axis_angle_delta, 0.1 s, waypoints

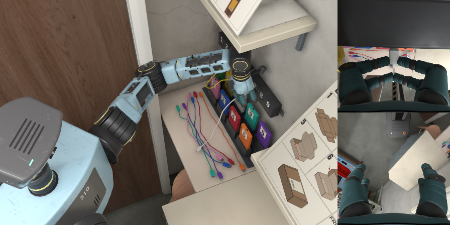R 330 -81 565, 0 0 -100, 0 100 0, 112, tips 19 -66 131, 19 66 131, -19 66 131, -19 -66 131. L 308 645 284, 10 11 -99, 77 -63 0, 9, tips 19 12 106, 19 -13 107, -19 -6 107, -19 4 106. Base. Camera 502 -124 1240, -34 50 -80, 87 49 -6

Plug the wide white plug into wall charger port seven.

right position: -0.1 -0.1 0.0; rotation: 0.66 -0.75 0.08 0.1
left position: 0.9 1.1 -0.1; rotation: 0.74 -0.68 0.00 3.1; gripper: 0.0; thumb: 0.0 -1.1 -0.7; index: 0.0 1.7 -1.3; middle: 0.0 1.5 -1.4; ring: 0.0 -1.5 -1.3
base: 0.0 0.0 0.0
